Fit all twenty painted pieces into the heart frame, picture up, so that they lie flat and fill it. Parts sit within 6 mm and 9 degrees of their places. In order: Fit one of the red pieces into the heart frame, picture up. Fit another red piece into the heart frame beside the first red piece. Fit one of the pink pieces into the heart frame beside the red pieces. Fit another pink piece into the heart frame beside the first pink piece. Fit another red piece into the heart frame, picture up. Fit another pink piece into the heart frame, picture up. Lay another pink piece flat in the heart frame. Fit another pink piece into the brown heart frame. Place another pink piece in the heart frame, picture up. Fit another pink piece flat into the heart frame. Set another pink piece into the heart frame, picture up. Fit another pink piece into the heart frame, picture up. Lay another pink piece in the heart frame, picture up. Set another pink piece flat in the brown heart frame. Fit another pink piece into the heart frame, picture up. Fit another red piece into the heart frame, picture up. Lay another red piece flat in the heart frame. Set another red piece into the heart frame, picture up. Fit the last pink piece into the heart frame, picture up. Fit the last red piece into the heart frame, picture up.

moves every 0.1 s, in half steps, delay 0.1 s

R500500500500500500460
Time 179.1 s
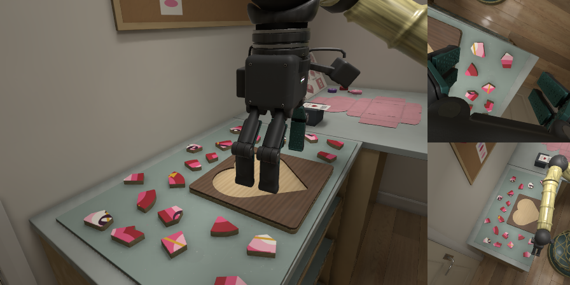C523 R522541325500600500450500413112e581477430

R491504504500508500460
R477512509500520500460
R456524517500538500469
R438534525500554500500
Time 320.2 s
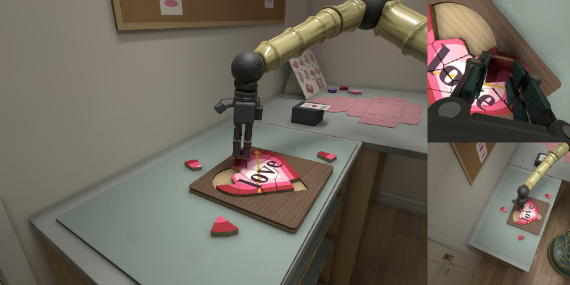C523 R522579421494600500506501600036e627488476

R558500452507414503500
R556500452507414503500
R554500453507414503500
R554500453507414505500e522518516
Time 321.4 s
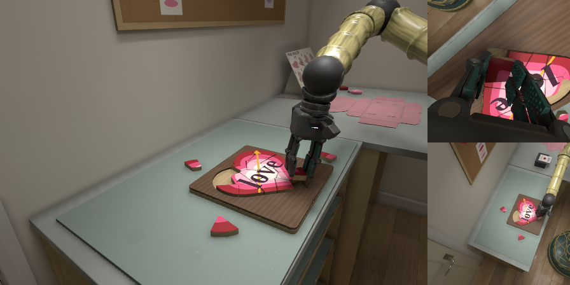C523 R555581393486599499401486497036e639494483

R503506495500492500500
R502504498
hold
hold
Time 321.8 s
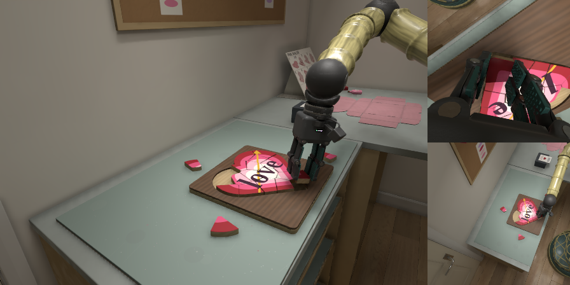C523 R556582392486599498401486491036e639494483

hold
R498506498e495508503
R498512498e493512504
R500514500
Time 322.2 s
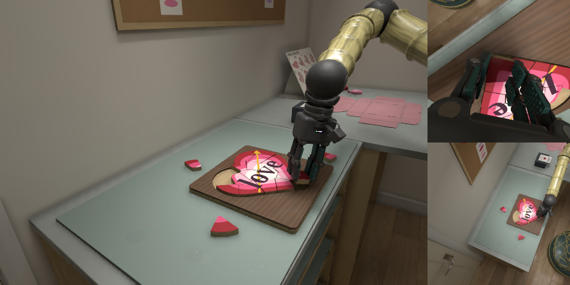C523 R556583392486599498401486491036e638495484

R500512500
R498508500
R496508503
R496508503
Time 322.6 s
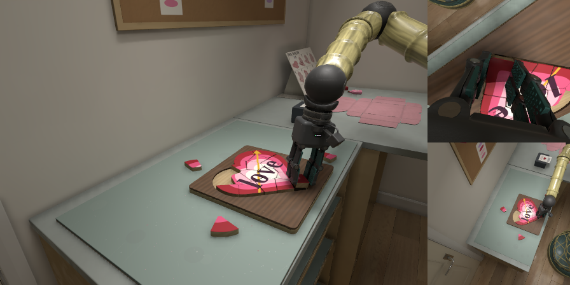C523 R556585392486599498401486491036e637497484

R498508500
R500508500
R500506500
R500504498
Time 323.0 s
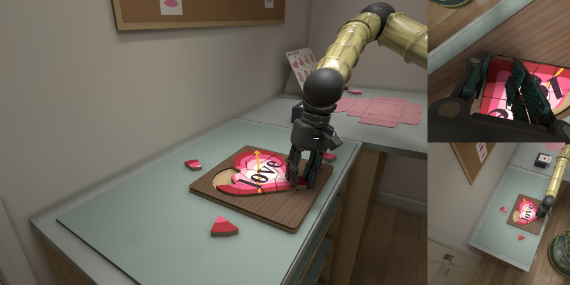C523 R555587393486599498401486491036e637497484

hold
hold
R500498500
hold
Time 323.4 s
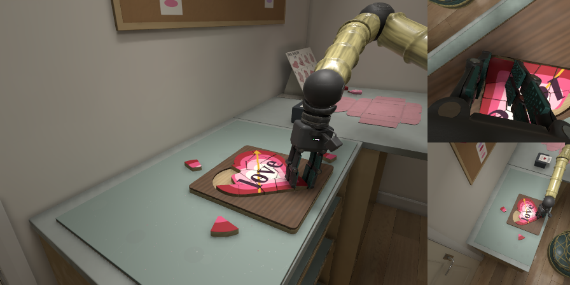C523 R555588393486599498401486491036e636498484

hold
R500500500500500500510
R500500500500500500507
hold
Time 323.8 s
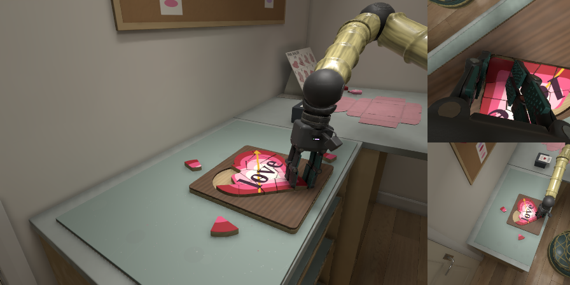C523 R555588393486599498401486491037e637498484

hold
R500494498
R500484498
R511478512500504500500
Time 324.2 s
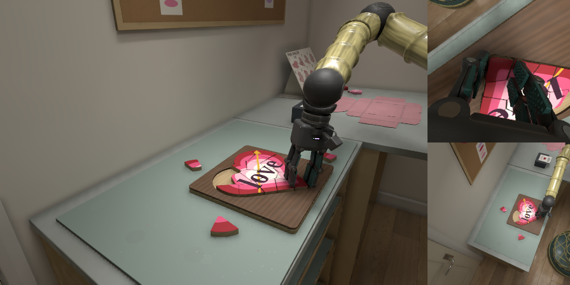C523 R555587393486599498401486491043e637497484

R527480535500512498500
R544486555497522496500
R549494564497532495500
R552498565496540493520e588524523
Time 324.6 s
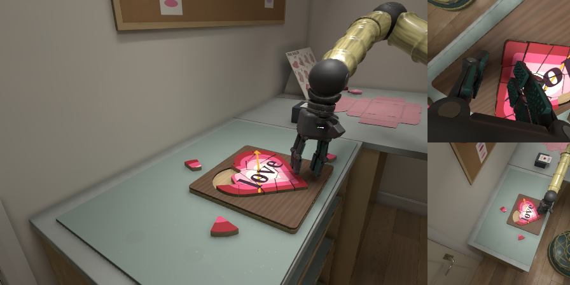C523 R562583402487599498401487504043e648497487

R552498567496548491500e588528521
R555500569498550490500
R552500567498550490500
R551500563498550490500
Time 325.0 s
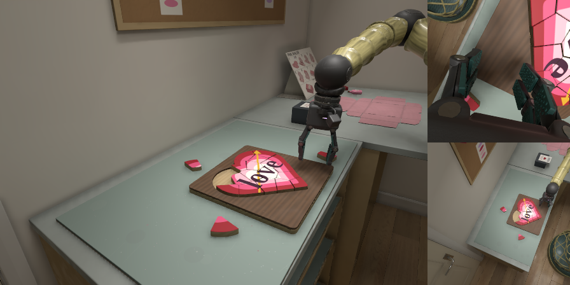C523 R572583415492600499406493534063e668503492

R549500564500548492500
R544504558501540494500
R536508548501534494500
R527512535501528494500
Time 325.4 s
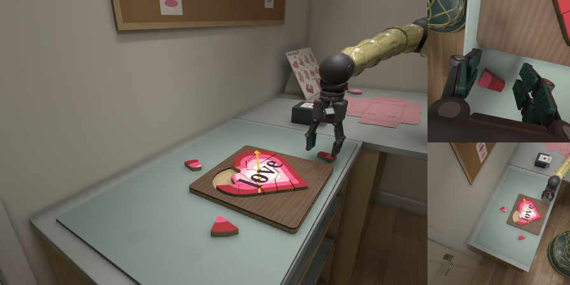C523 R584584430498600499425499566063e686510493

R519516523501520496500
R509514513502512498500
R503510505502506498500
R500506500
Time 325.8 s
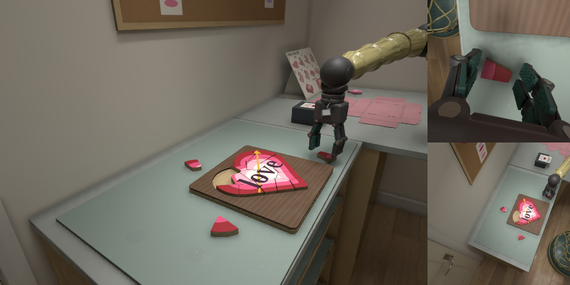C523 R588587435500600499435500576063e692514494

hold
hold
R500500500
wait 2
R500508498500502500500
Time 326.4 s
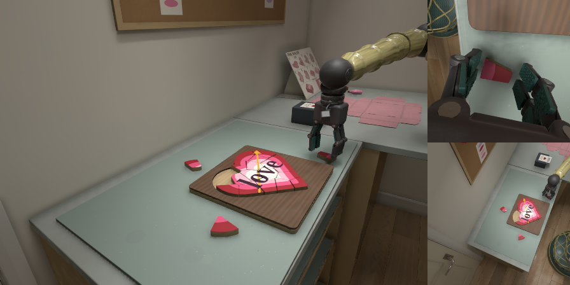C523 R588587435501600500435500576063e692514494

R500516498
R500518500e501512504
R500514500e498512502
R500508498
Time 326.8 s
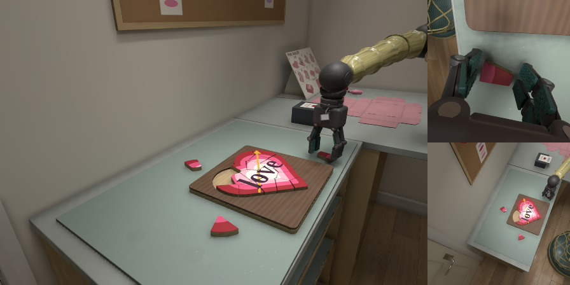C523 R588590435501600500436501577063e691515494

R500504498
hold
hold
R500500500500500500482
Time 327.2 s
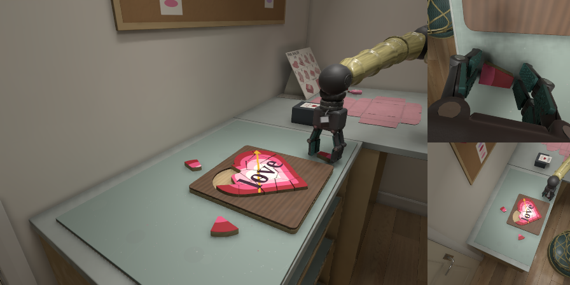C523 R588591435501600500436501577063e691516494

hold
hold
hold
R500496498500500500490
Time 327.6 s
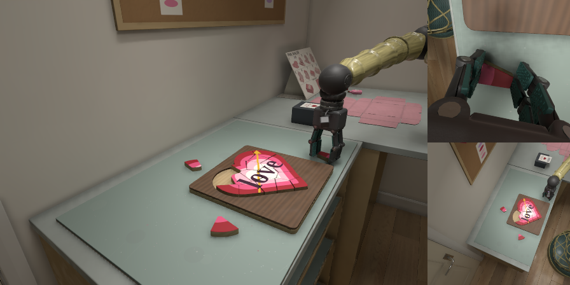C523 R588591435501600500436501577053e691516494

R500486498500500500490
R495472497
R482456489500494500500
R462448481502486500500
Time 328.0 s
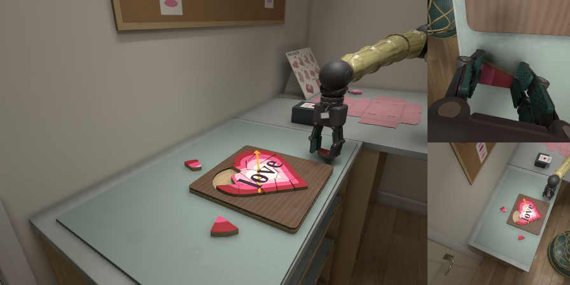C523 R587587434500600500435501576053e691515494

R434460468502478498500
R414478458499472496500
R405492454499468496500e375458486
R405498452500464498500
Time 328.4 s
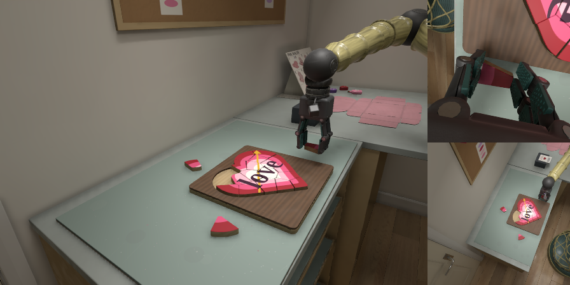C523 R572580427503600500423502563053e674503492

R407500453500464498500
R405500454500462498500
R403500454498462498500
R405500454498464498500
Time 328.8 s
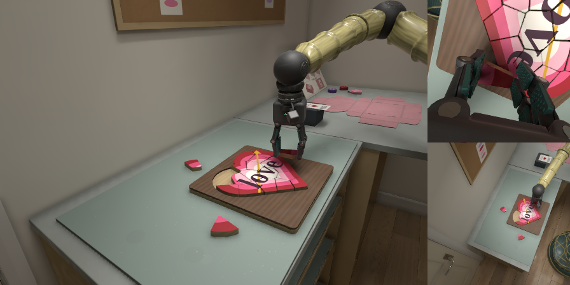C523 R554580418505600501409504542053e646497486

R407500453498462498500
R407500453500462498500e399506463
R405500454500462498500
R405500456498464498500
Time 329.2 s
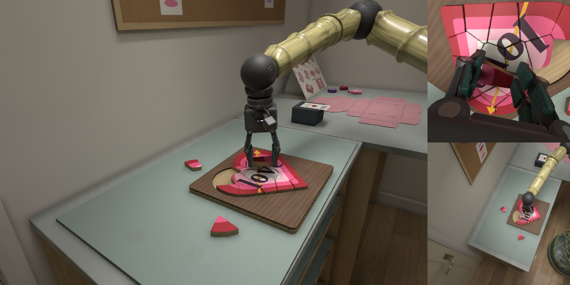C523 R530580406508600502401508511053e622496478

R414500460498466498500
R428502465498468498500
R439502471498472498500
R451504477500478498500
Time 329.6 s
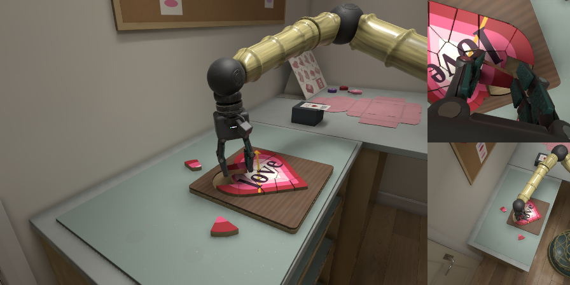C523 R514580398510599502401510488053e603498468

R464508483500484500500
R477510486498488500500
R489510494498492500500
R494506499
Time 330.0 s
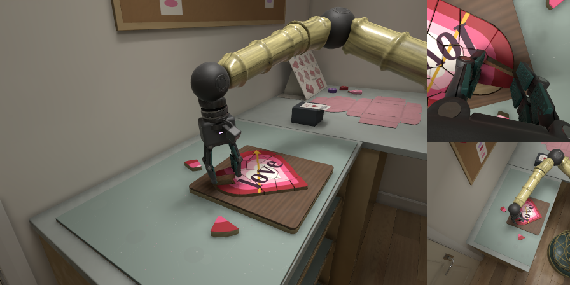C523 R505582394511599502404511474053e595501463

R498502500
hold
hold
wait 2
R500506498500500502500
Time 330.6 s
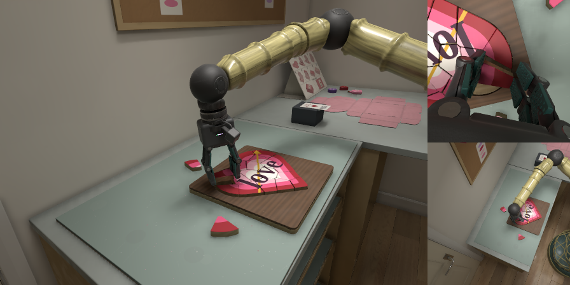C523 R505583394511599502404511474053e594501463

R500510500
R502512500500498502500
R502512498
R504510497500500500500
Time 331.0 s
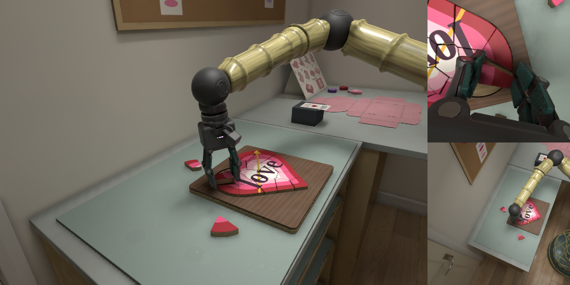C523 R505585394509600502404509473053e595502464

R504508499
R502508500
R502508500
R500508498
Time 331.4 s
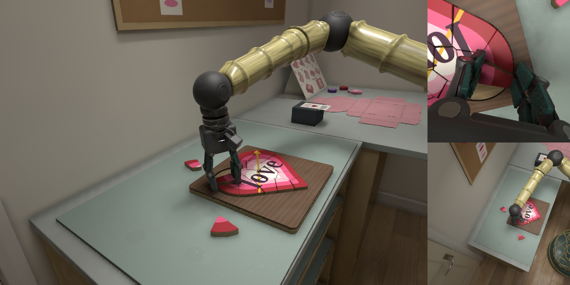C523 R506587394509600502404510473053e594503464

R500506498
R500504500
hold
hold
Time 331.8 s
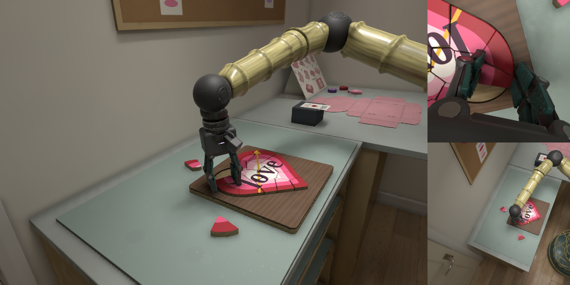C523 R506588394509600502404510473053e594504464

hold
R500498498500500500510
R500498500500500500508
R500500500
hold
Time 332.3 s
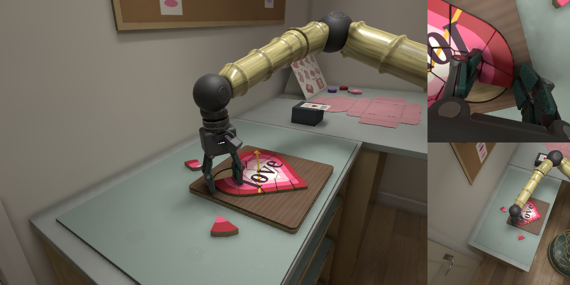C523 R506588394509600502404510473063e594504464

R502494498
R502484498
R493478514500498500500
R475480540498494502500
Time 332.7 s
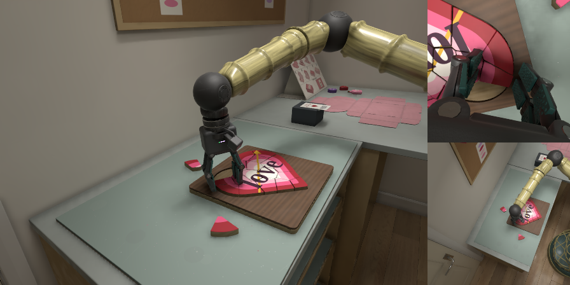C523 R506587393509600502404510473061e595503464

R461488561498490502500
R452496577498486502500
R447498582499482504490
R445500584497478507500
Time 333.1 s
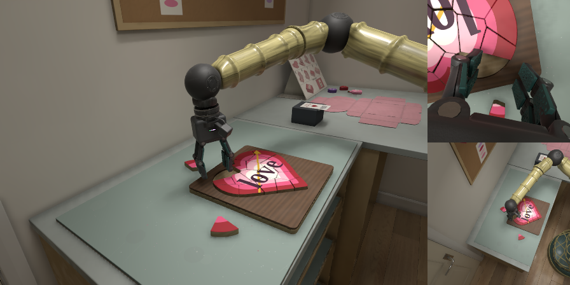C523 R498584406508600501406508466061e596505466

R451500581497478507500
R456500574499478506500
R459502561501480506500
R467506549501484506500
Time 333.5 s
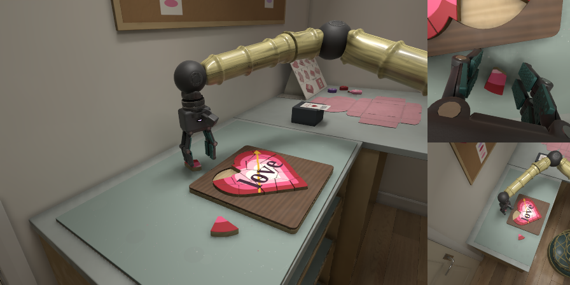C523 R488584422504600500412504453060e596510468

R475510538501488506500
R483512526501492504500
R491512514500494502500
R495510505
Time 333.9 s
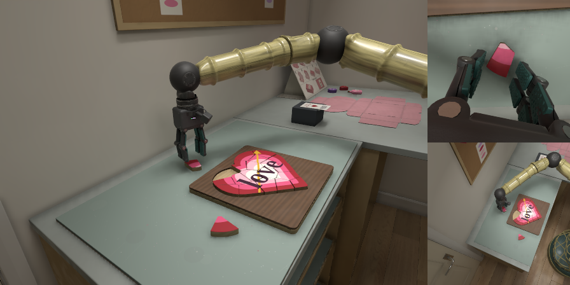C523 R481586433501600500418501443051e596513469

R498506500
hold
hold
hold
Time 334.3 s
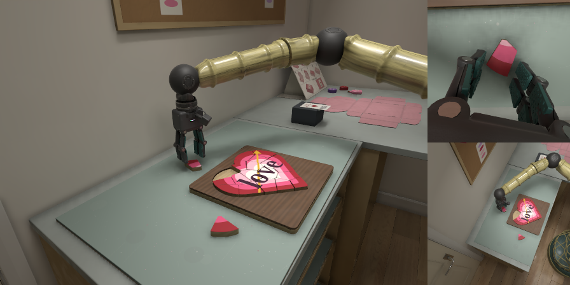C523 R481588433500600500419500442051e595514469

R500508500
R500516498
R500518498
R500514498
R502508500
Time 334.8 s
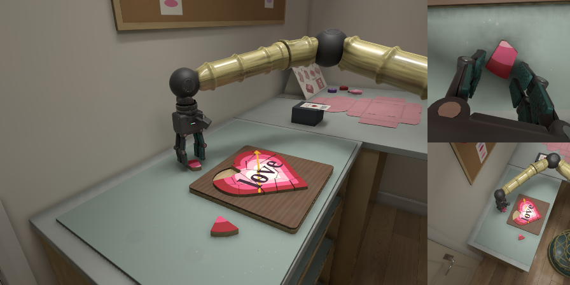C523 R481590433500600500419500442051e595515469

R502504500
hold
R500500498500500500481
hold
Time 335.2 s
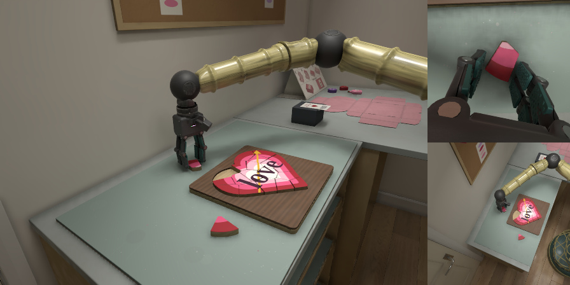C523 R481592433500600500419500442051e595516469

hold
hold
R500496500500500500490
R500486500500500500490
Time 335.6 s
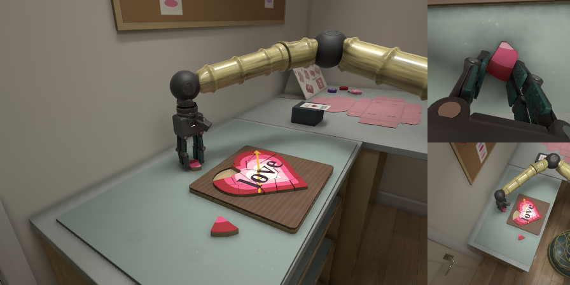C523 R481592433500600500419500442039e595516469

R502472498
R516454489502496500500
R534446475504492497500
R553458461505486495500
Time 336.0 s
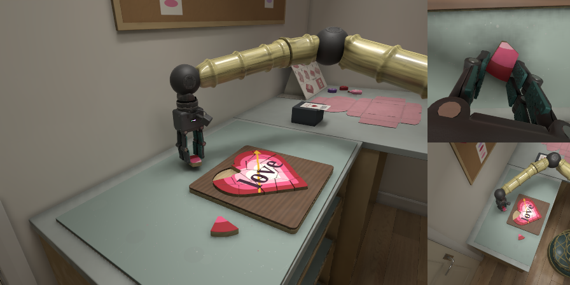C523 R482586432500600501420501441039e596513469

R566478452507482493500e524478509
R568492452506480491500
R566500454506480491500
R555504460504484491500
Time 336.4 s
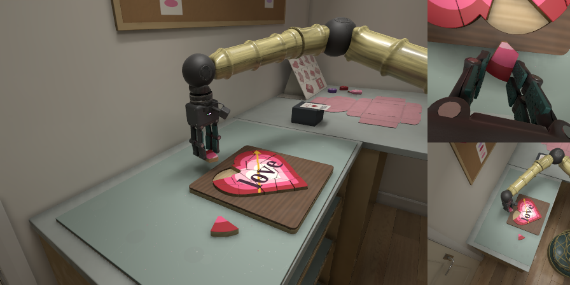C523 R495580423504600506428507431039e602507471

R546506466504486491500
R534508477503490493500
R523510483501492496500
R513510491
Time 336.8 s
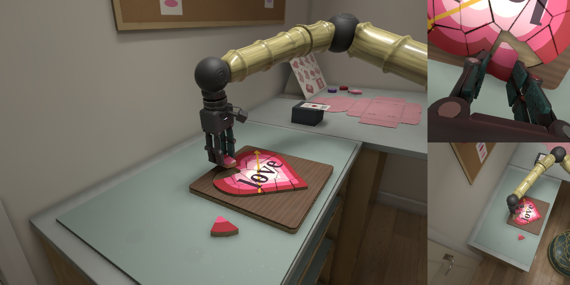C523 R505581416508599510436513424039e604504471

R505508495
R500504498
hold
hold
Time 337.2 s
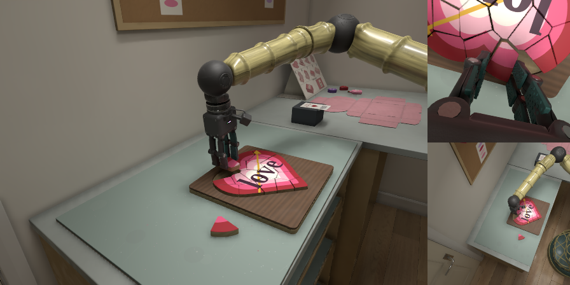C523 R507582415509599510438514423039e604505471

hold
R502502498
R502504498
R502506500
R500508500
R500510500
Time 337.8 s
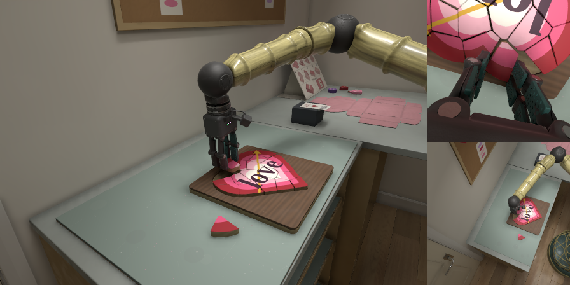C523 R508583414509599510438514423039e604505472

R500510498
R502508498
R502508498
R502508500
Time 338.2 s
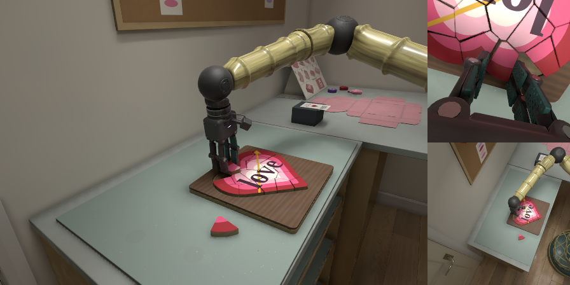C523 R508586414509599510438514423039e603506472

R502508500
R500506500
R500506500
hold
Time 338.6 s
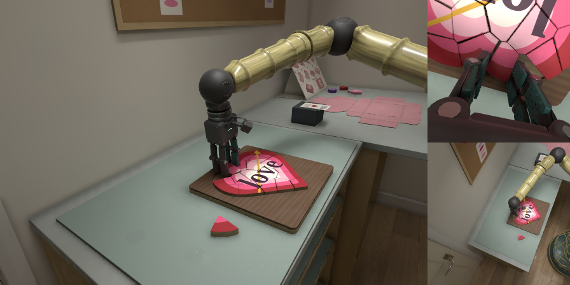C523 R508587414509599510438514423039e603507472

hold
hold
R500500500500500500510
R500500500500500500508
